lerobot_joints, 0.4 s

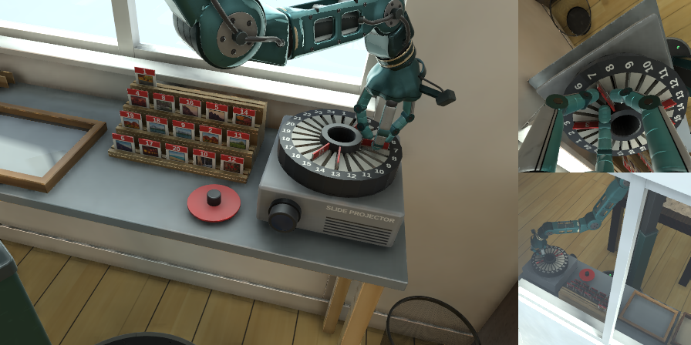R joints 15 23 71 -13 -58 -162, 543 -146 160, -4 -1 -100, -87 50 3, 19, tips 0 -18 153, 15 9 153, -15 9 152. Torso joints 838. Base. Camera -99 -412 591, 59 50 -63, 69 -72 7
{"j1.pos": 14.8, "j2.pos": 22.5, "j3.pos": 71.2, "j4.pos": -12.6, "j5.pos": -57.6, "j6.pos": -162.2, "grip.pos": 13, "thumb_x.pos": 0.0, "thumb_y.pos": -18.4, "thumb_z.pos": 152.6, "index_x.pos": 15.2, "index_y.pos": 8.8, "index_z.pos": 152.6, "middle_x.pos": -14.9, "middle_y.pos": 8.6, "middle_z.pos": 152.2, "t1.pos": 838.3, "forward.pos": 0.0, "left.pos": 0.0, "turn_left.pos": 0.0}

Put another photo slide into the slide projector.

{"j1.pos": 14.8, "j2.pos": 22.4, "j3.pos": 73.1, "j4.pos": -12.4, "j5.pos": -59.3, "j6.pos": -162.7, "grip.pos": 15, "thumb_x.pos": 0.0, "thumb_y.pos": -18.9, "thumb_z.pos": 152.3, "index_x.pos": 16.5, "index_y.pos": 9.5, "index_z.pos": 152.9, "middle_x.pos": -16.3, "middle_y.pos": 9.7, "middle_z.pos": 152.8, "t1.pos": 838.3, "forward.pos": 0.1, "left.pos": 0.0, "turn_left.pos": 0.0}
